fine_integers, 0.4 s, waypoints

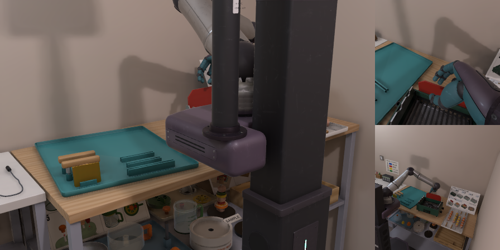R 538 -271 241, -2 49 -87, 100 8 2, 30, tips 15 24 124, 24 69 125, 6 69 125, -10 40 67, -21 39 60. Base. Camera -649 666 520, 78 -56 -29, -59 -81 -1
53770,-27097,24084,-18459,-20184,-5071,3032,1496,2416,12445,2417,6947,12514,596,6949,12504,-1006,3971,6696,-2118,3940,5961,0,0,0

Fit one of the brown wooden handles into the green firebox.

53038,-11321,22809,-19597,-20337,-2940,3135,1512,2333,12442,2416,6998,12514,593,6992,12504,-1009,3976,6668,-2092,3942,5964,5,-1,-3
